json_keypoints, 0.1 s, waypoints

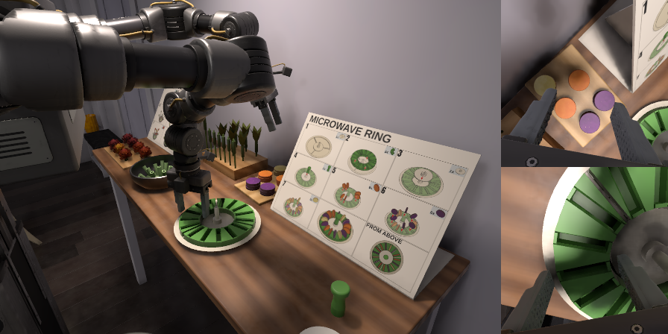R 345 22 35, -1 0 -100, 67 -74 0, 69. L 638 81 221, 24 -24 -94, -71 -71 0, 59. Base. Camera 206 -695 497, 37 83 -43, 91 -42 -4
{"right": {"points": [345.5, 21.8, 155.3, 314.7, 54.8, 35.5, 374.8, -11.3, 35.1]}, "left": {"points": [608.8, 110.4, 333.4, 609.9, 53.2, 220.6, 666.3, 109.3, 220.8]}, "base": [0.0, 0.0, 0.000]}

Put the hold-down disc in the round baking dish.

{"right": {"points": [350.1, -13.9, 188.1, 320.4, 19.8, 68.2, 380.5, -46.3, 68.0]}, "left": {"points": [607.9, 109.8, 333.8, 609.3, 52.6, 221.1, 664.9, 109.4, 221.0]}}
